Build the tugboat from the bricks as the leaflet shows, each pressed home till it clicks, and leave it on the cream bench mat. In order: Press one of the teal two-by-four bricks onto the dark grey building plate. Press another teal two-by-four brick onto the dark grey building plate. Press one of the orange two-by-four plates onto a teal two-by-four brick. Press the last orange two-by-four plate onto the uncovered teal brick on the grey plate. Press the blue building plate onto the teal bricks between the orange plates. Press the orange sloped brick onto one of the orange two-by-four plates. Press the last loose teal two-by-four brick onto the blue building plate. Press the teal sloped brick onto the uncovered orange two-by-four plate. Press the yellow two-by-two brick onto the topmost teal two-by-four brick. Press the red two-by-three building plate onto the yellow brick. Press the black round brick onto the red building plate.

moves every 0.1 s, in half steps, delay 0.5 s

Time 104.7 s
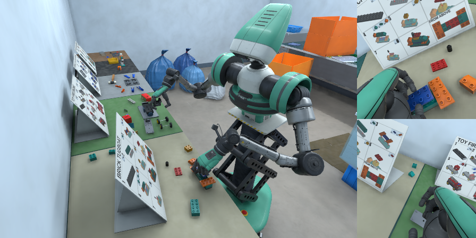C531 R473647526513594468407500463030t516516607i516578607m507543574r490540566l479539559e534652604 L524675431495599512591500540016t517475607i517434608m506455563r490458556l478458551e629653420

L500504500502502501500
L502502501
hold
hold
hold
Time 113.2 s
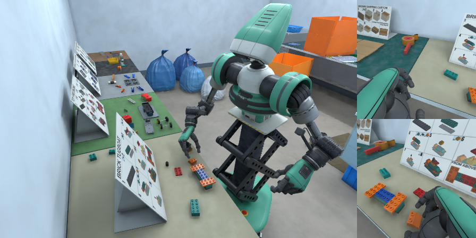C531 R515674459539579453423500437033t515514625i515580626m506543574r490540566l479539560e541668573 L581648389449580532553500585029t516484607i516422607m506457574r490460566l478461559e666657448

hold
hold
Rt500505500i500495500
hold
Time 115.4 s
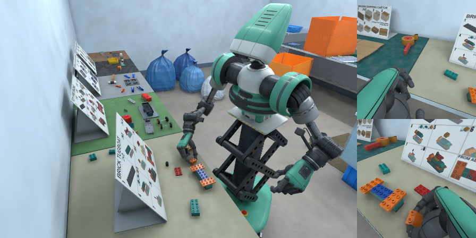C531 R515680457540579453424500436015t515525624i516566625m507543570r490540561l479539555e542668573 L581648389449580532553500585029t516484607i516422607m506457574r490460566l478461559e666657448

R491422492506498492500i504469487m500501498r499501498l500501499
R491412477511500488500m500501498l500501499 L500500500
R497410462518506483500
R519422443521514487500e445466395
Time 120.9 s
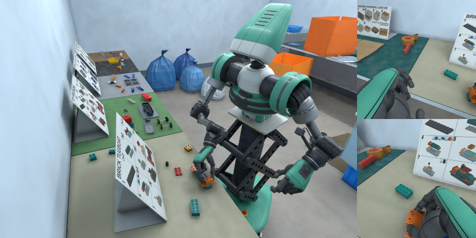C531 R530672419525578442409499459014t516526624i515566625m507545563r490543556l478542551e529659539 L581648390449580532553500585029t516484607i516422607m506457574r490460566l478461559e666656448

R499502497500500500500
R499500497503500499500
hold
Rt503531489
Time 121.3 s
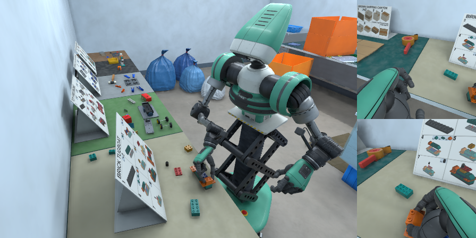C531 R530672419525577442409498458014t517527624i515566625m507545563r490543556l478542551e529659540 L581648390449580532553501585029t516484607i516422607m506457574r490460566l478461559e666656448

hold
hold
R501504498
R503506499503502499500
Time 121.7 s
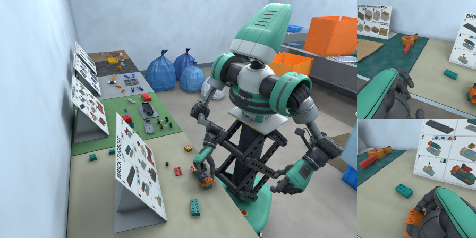C531 R530672419526578443409499458014t516526624i515566625m507545563r490543556l478542551e529660539 L581649389449580532553500585029t516484607i516422607m506457574r490460566l478461559e666657448

R503510499
R501514498504500498500
R501518498508500496500
R501522498509500501500
R503526499507500507500
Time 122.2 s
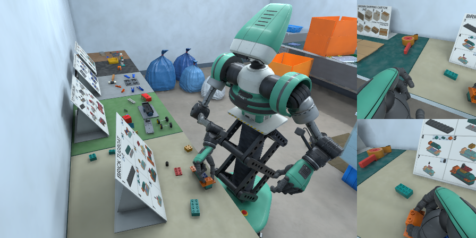C531 R530672419525578443409499459014t516526624i515566625m507545563r490543556l478542551e529659539 L581648390449580532553500585029t516484607i516422607m506457574r490460566l478461559e666657448

R503530499500500507500
R503536499494500501500
R501540498499502494500
R499542497508502491500
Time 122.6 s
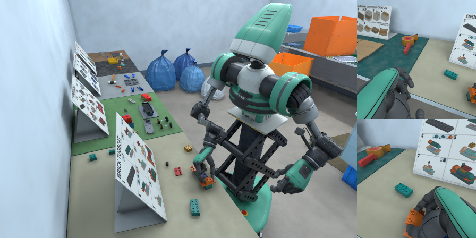C531 R530672419526579444409501459014t516526624i515566625m507545563r490543556l478542551e529659538 L581648390449580532553500585029t516484607i516422607m506457574r490460566l478461559e666656448

R501542496513502492500
R501502496501502503500
R502502497
hold
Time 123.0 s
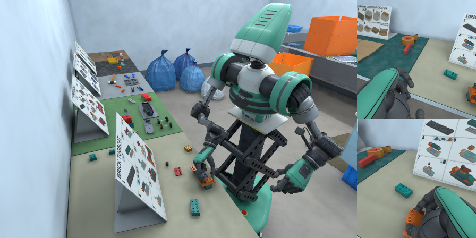C531 R530672419524577442409497458014t518526624i515566625m507545563r490543556l478542551e530660540 L581648390449580531553501585029t516484607i516422607m506457574r490460566l478461559e666656448

R500506500500500500500
R500506500
hold
hold
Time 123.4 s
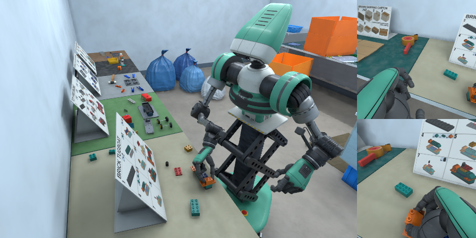C531 R530672419525578442409498458015t517526624i515566625m507545563r490543556l478542551e530660539 L581649390449580532553500585029t516484607i516422607m506457574r490460566l478461559e666657448

Li500499502
Lt501504507i499494509
Lt502512515i498484516
Lt500521515i499481514
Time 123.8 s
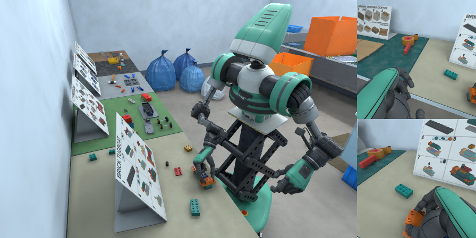C531 R530672419525578442409498458015t518526624i515565625m507545563r490543556l478542551e530660540 L581648390449580532553500585029t516484607i516422607m506457574r490460566l478461559e666657448

Lt497523508i501482506
Lt498515501
Lt499507499i501495499
hold
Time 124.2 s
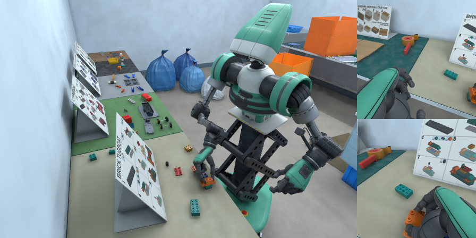C531 R530672419525578442409498458015t518525624i515565625m507545563r490543556l478542551e530660540 L581648390449580532553500585039t517489615i515413618m506457574r490460566l478461559e666657448

hold
hold
R503506499t501518495i503482495 L482504498498508499500t500490501i500505501
R503506499502502501500t500502500i500498500 L461508498499516497500t500484502i500510502
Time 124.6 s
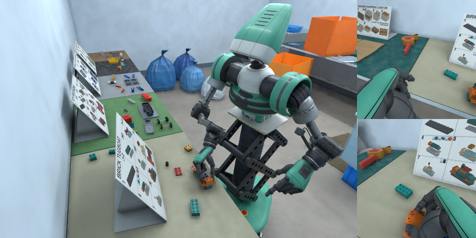C531 R530672419525578442409498458015t518526624i515565625m507545563r490543556l478542551e530660540 L581648390449580532553500585071t515512623i516394624m506457574r490460566l478461559e666657448

Rt500499500i500501500 L442510497498524496500t500485501i500511501
Rt500498500i500501500 L430512496498528496500t500488500i500513500
R502504497t500498500i500502500 L420514497497532498500t500489500i500512500
R502500497t500497500i500502500 L414518495495536497500t500494500i500512500
R501480498t499492500i500509500m500499504r500499502l500499502 L410522495495538497500t500495500i500506500
R499460502t498488500i500515500m500498507r500498506l500499503 L408524496495538497500t500501500i499500500
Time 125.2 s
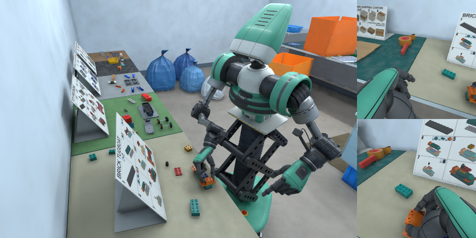C531 R530672419524578442409497459016t518525624i515566625m507545563r490543556l478542551e530660539 L576649390453581535559500581055t515500625i516402625m506457574r490460566l478461559e664655441

R487454523502504501500t498492500i500511500m500498508r500499504l501497504 L408526496494536498500t500496500i500504500
R474464550504510501500t498497500i500504500m500500506r500497504l501499505e480498525 L407528498494536498500t499500500i500502500e418486450
R461476575506516502500t499501500m500500504r500498504e477502545 L409530499494536498500t500498500i500504500e403494461
R452480589508518503500l500500503 L408530501494538498500i499500500
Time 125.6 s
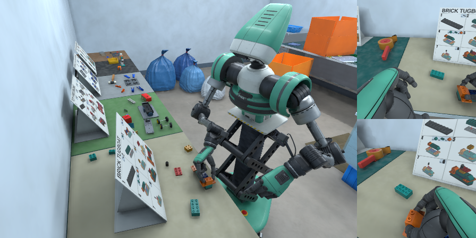C531 R530671419524578442409498459022t517520624i515571625m507545564r490543556l478541552e530660539 L558654389466583544579499561035t515488625i516419625m506457574r490460566l478461559e656649426

R448484595511520502500i500499500 L409530499493536500500
R450484596511522502500r500500502l500500502 L413530500493534500500i500499500
R450484596511522502500e483496558 L427530501493530500500
R450484596511520502500r500501501e480492559 L440528503494524501500
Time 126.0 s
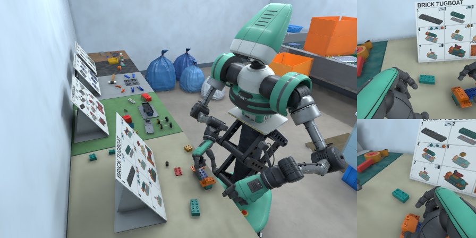C531 R526664425521579443407498463034t515513624i515581625m507543572r490540562l479539557e527659543 L542659389479585548591499541033t515487625i515420625m506457574r490460566l478461559e640646415

R447482597512520501500e482490558 L457528503496516502500
R448482595512522501500m500500501e486490556 L473528501497510501500
R448482595512522501500e488488557 L488518499
R450484596512520501500e488486557
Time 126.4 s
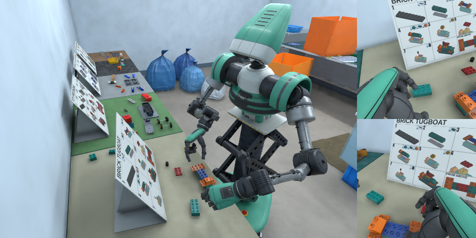C531 R514660447510583446402498479033t515514624i515580625m507543574r490539565l478539560e524660555 L523666388494587548599499514032t515486625i515420625m506457574r490460566l478461559e619643411

R448484598510520499500e489484560
R447482597510522499500e491482559
R445482596511522498500e495478557
R446482594511522498500e495476557
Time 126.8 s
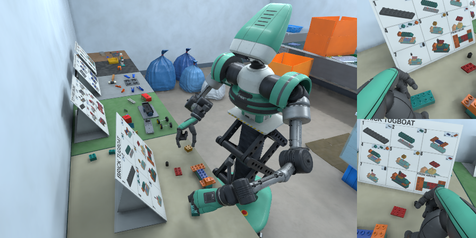C531 R504657464503587450400498492033t515514624i515580625m507543574r490540566l478539560e521658567 L517671389498588547600499505032t515486625i515420625m506457574r490460566l478461559e610642412

R450484592511520498500
R454484587510518499500
R459486576508516498500
R465488563508514498500
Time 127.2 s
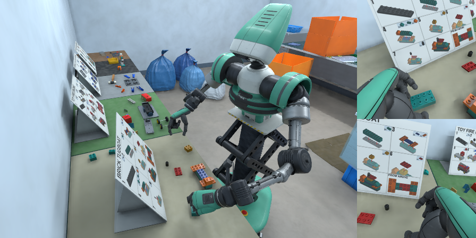C531 R493654484496590456400499506033t515514624i515580625m507543574r490540566l478539560e519654580 L517671389498588547600500505032t515486625i515420625m506457574r490460566l478461559e610642412

R473492547506512499500
R481494535503508499500
R489496519503504499500
hold
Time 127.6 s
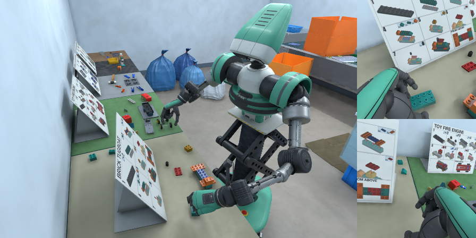C531 R483651503492593463402499520033t515514624i515580625m507543575r490540566l478539560e519650591 L517671389498588547600500506032t515486625i515420625m506457574r490460566l478461559e610642412

hold
hold
L491512506500502500500
L481526511
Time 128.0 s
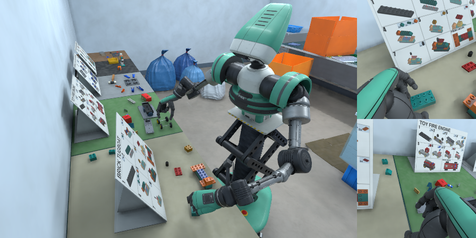C531 R478650512491594466404500527033t515514624i515580625m507543575r490540566l478539560e520648595 L517671389498588547600500506032t515486625i515420625m506457574r490460566l478461559e610642412

L478538512
L484540506
L493534503
L498526503
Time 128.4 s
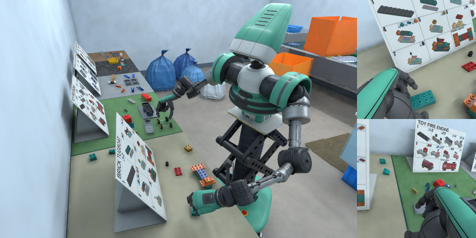C531 R478650512491594467404500527033t515514624i515580625m507543575r490540566l478539560e520648595 L517672389498588547600500505032t515486625i515420625m506457574r490460566l478461559e610642412

hold
L500504500
hold
hold
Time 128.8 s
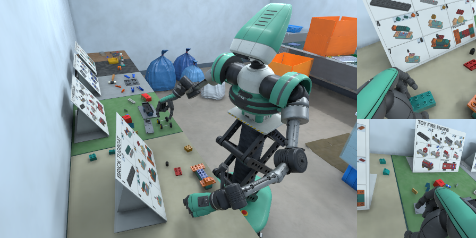C531 R478650512491594467404500527033t515514624i515580625m507543575r490540566l478539560e520648595 L513679390498588547600499504032t515486625i515420625m506457574r490460566l478461559e607644414

Lt500497500i500503500
Lt500495500i500505500
Li500505500
Lt500495500i500505500
Lt500496500i500505500
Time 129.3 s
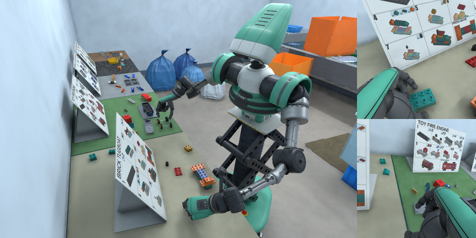C531 R478650512491594467404500527033t515514624i515580625m507543575r490540566l478539560e520648595 L513682391498588547600500505032t515486625i515420625m506457574r490460566l478461559e606644414

Lt500496500i500505500
Lt500495500i500505500
Lt500495500i500506500
Lt500495500i500506500
Lt500498499i500502499
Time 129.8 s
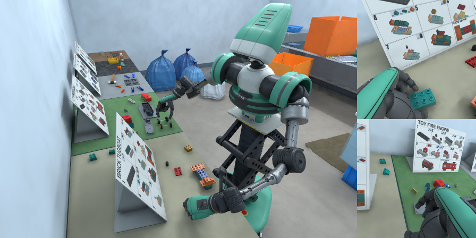C531 R478650512491594467404500527033t515514624i515580625m507543575r490540566l478539560e520648595 L513682391498588547600500505023t515480625i515426626m506457574r490460566l478461559e606644414

Lt500492498i501508498m500500499r500500499
Lt501485496i502515496m500500497r500500497l501499498
Lt501481495i502519495
Lm500500497r500500497l501499497
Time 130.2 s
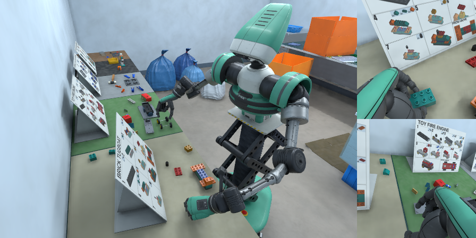C531 R478650512491594467404500527033t515514624i515580625m507543575r490540566l478539560e520648595 L513682391498588547600500505016t515476625i515432626m506457574r490460566l478461559e606644414

Lt502480494i503518494m500500497r500500497
Lm500500497l500500498
Lm500500497r500500497l500500498
L502496501t502477493i504522492m500500497l500500498
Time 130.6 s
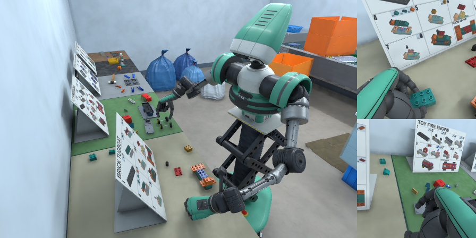C531 R478650512491594467404500527033t515514624i515580625m507543575r490540566l478539560e520648595 L513682391498588547600500505014t515475624i515434625m506457571r490460563l479460557e606644414

L502478501t503469489i505530488m500500497r500499497l500499498
L501456503t503468488i505531487m500500497l500499498
L507436514500496500500l500499498
L515432534500488500500m500499498r500499498
L531446562500478500500
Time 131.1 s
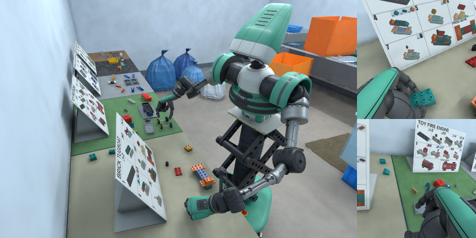C531 R478650512491594467404500527033t515514624i515580625m507543575r490540566l478539560e520648595 L513682391498588547600500505014t515474624i515433625m506456567r490460560l479460554e607644414

L542460584500472500500
L546468596503470499500r499498499l500499499
L543470594503470499500
L538478583503474499500
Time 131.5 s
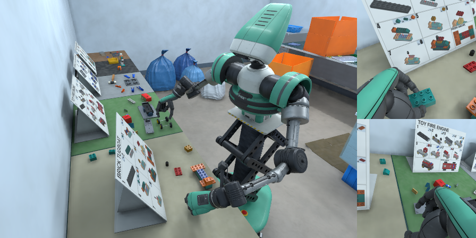C531 R478650512491594467404500527033t515514624i515580625m507543575r490540566l478539560e520648595 L514672392497588547600500507013t515474624i515434625m507456564r490459557l478459552e611644413

L532488567500478500500
L520504545500486500500
L512516525501492498500
L505516511
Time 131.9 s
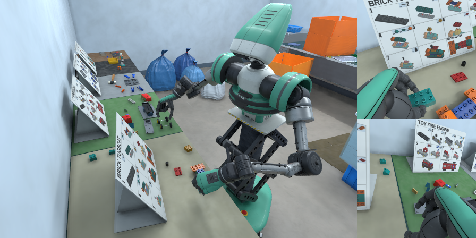C531 R478650512491594467404500527033t515514624i515580625m507543575r490540566l478539560e520648595 L522664409488588545596500527014t515474624i515434625m507455563r490457556l478458551e630650416

hold
hold
hold
L494502516501502503500
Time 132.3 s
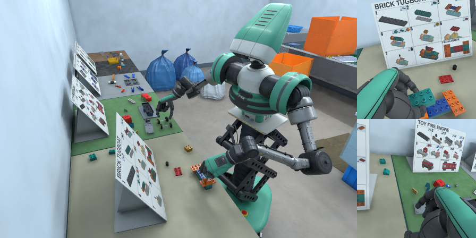C531 R478650512491594467404500527033t515514624i515580625m507543575r490540566l478539560e520648595 L527662421481588543592500540014t515474624i515434625m507455563r490457555l478458551e638652420

L490506532501504503500
L487508544499506502500
L485512543499506502500
L490520529499504502500
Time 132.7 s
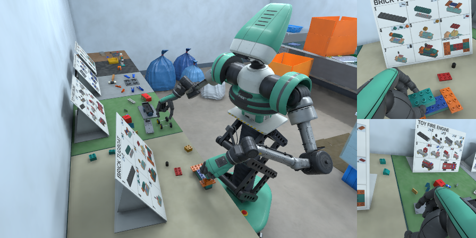C531 R478650512491594467404500527033t515514624i515580625m507543575r490540566l478539560e520648595 L528664422482588543591499541014t515474624i515434625m507455563r490457555l478458551e638652420

L497528512
L502526501
L501520498
L501512498
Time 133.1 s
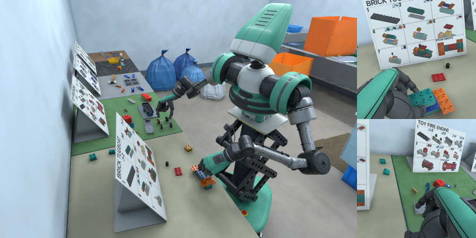C531 R478650512491594467404500527033t515514624i515580625m507543575r490540566l478539560e520648595 L525666430482588544593501537014t515474624i515434625m507455563r490457555l478458551e636654422

hold
hold
hold
hold
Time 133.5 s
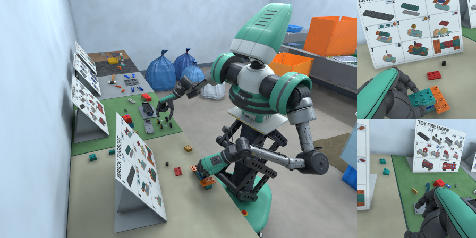C531 R478650512491594467404500527033t515514624i515580625m507543575r490540566l478539560e520648595 L525671431482588544593501537014t515474624i515434625m507455563r490457555l478458551e637655424

L501498498
L502500497
L502502497
L502504497498500499500
L501504498
L500504500
L498504499
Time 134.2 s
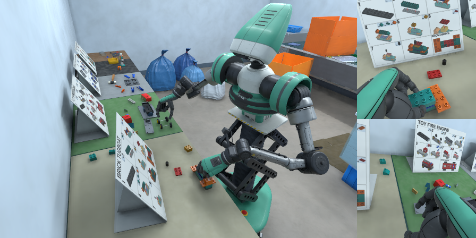C531 R478650512491594467404500527033t515514624i515580625m507543575r490540566l478539560e520648595 L525671431482588544593501537014t515474624i515434625m507455563r490457555l478458551e638655424

L497504498
L498506496
L499510497
L503514499
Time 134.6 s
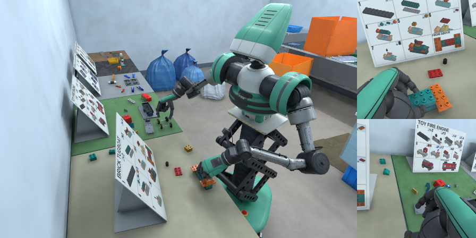C531 R478650512491594467404500527033t515514624i515580625m507543575r490540566l478539560e520648595 L525672430482589543593501537014t515474624i515434625m507455563r490457555l478458551e638655424

L503518499
L501522498
L501526498t500469488i506531487
L501532498t502468488
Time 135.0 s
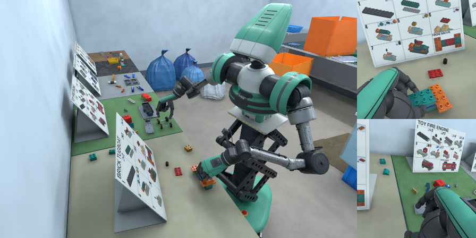C531 R478650512491594467404500527033t515514624i515580625m507543575r490540566l478539560e520648595 L525672430482588543593501537014t516474624i515434625m507455563r490457555l478458551e638655424

L501536498
L500500500501500498500
L498490499501500498500
hold
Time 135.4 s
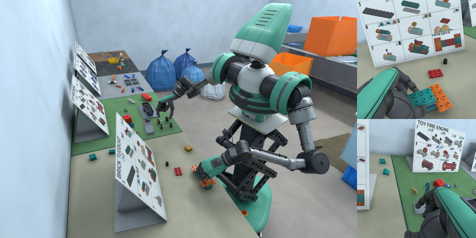C531 R478650513490594467404500527033t515514624i515580625m507543575r490540566l478539560e520648595 L525673430481588543593502537014t517474624i515434625m507455563r490457555l478458551e638655424

hold
hold
hold
hold
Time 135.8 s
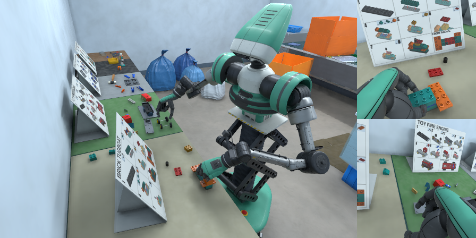C531 R478650512491594467404500527033t515514624i515580625m507543575r490540566l478539560e520648595 L525673430482588543593502536014t517474624i515434625m507455563r490457555l478458551e638655424

hold
R481504492497498501500 L503500502t501483495i503516495
R461506483494494501500 L503500502t501500500i500501500
R442508475492490502500 Lt500501500i500499500
